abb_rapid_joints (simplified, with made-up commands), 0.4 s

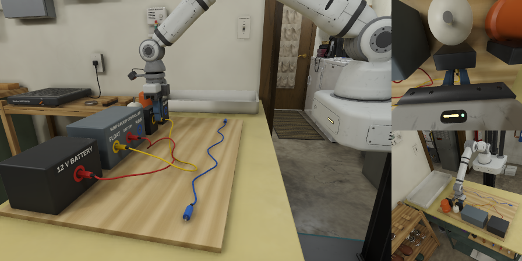R joints -1 54 78 0 49 4, 701 12 74, -2 -1 -100, -4 -100 1, 12. Torso joints 543. Base. Camera 410 803 308, 18 -93 -33, -98 -19 -2
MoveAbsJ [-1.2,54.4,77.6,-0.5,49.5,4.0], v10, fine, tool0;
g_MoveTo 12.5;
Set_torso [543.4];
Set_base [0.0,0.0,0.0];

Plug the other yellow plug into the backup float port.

MoveAbsJ [-1.1,56.0,74.4,-0.4,49.9,3.4], v40, fine, tool0;
g_MoveTo 0.0;
Set_base [-0.1,0.0,0.0];
